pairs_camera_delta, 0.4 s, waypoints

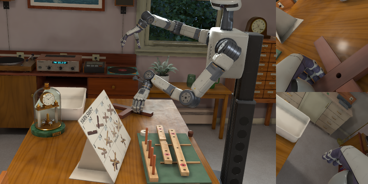R -49 -315 2242, -5 95 30, -100 -6 2, 96, tips 15 -12 123, 21 106 124, 4 106 125, -13 107 122, -28 104 102. L -4 111 2045, -9 95 31, 51 -23 83, 33, tips 14 -24 124, 21 -72 125, 4 -71 125, -12 -71 121, -28 -69 109. Base. Camera 747, 5 -95 -30

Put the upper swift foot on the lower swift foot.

R: position x=-2 y=+1 z=+0 rotation rx=+0.0 ry=+0.0 rz=-0.1 | L: position x=+0 y=+0 z=+1 rotation rx=+0.1 ry=+0.2 rz=-0.5 grip=-13 thumb thumb_x=+0 thumb_y=+1 thumb_z=+0 index index_x=+0 index_y=-1 index_z=+0 middle middle_x=+0 middle_y=-1 middle_z=+0 ring ring_x=+0 ring_y=-1 ring_z=+0 little little_x=+0 little_y=-1 little_z=+0 | base forward=+0 left=+0 turn_left=+0.0
